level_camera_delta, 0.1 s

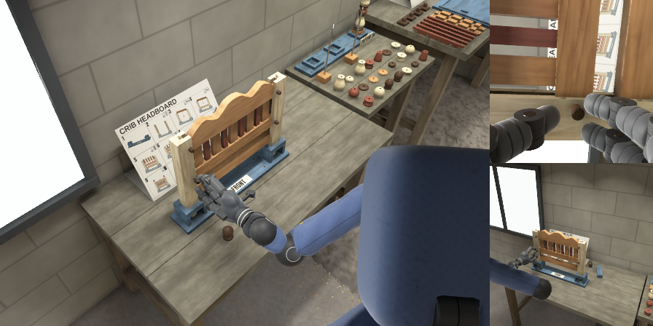R -125 966 793, -69 9 72, 6 100 -7, 21, tips 0 -22 176, 15 21 178, -15 21 178. Base. Camera 1889, 1 74 68, 100 -1 0

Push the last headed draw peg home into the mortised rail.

R507510491500500500501t500500500i500500500m500500500 B500500500
